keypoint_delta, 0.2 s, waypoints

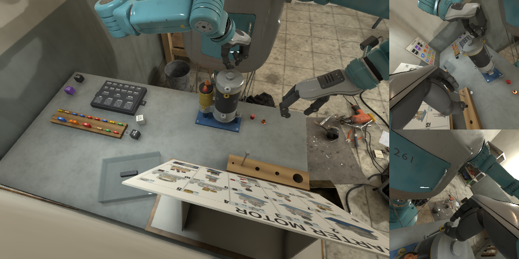R 108 414 495, 2 100 1, 89 -2 45, 7, tips 15 31 124, 16 63 126, 7 43 73. L 252 406 297, 0 100 0, 100 0 -2, 36, tips 15 -21 124, 24 -72 125, 6 -72 125. Base. Camera 668, -3 85 52, 100 4 0

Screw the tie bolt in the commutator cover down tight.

R500500500504500502496500498t500502500i500496500m499501501 L500500500505500500496500500t500500500i500500500m500500500
